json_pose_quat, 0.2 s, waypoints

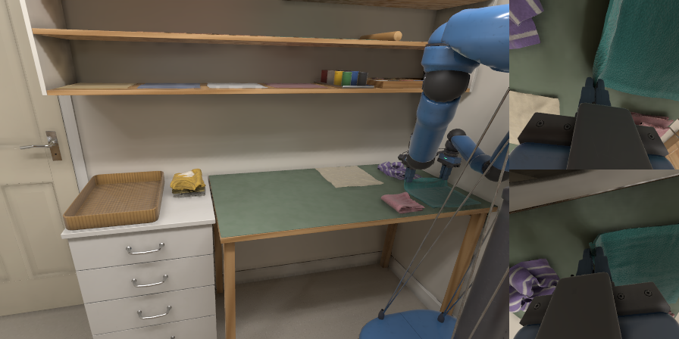R 500 -339 54, 4 0 -100, -100 0 -4, 8. L 502 -125 55, 4 0 -100, -100 1 -4, 6. Base. Camera -653 939 620, 91 -20 -36, -21 -98 2
{"right": {"position": [0.500, -0.339, 0.054], "rotation": [0.012, -0.708, 0.706, -0.014], "gripper": 0.008}, "left": {"position": [0.502, -0.125, 0.055], "rotation": [0.013, -0.705, 0.709, -0.014], "gripper": 0.006}, "base": [0.000, 0.000, 0.000]}

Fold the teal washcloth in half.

{"right": {"position": [0.495, -0.339, 0.059], "rotation": [0.010, -0.708, 0.706, -0.012]}, "left": {"position": [0.498, -0.125, 0.061], "rotation": [0.010, -0.705, 0.709, -0.010], "gripper": 0.007}, "base": [0.000, 0.001, 0.000]}
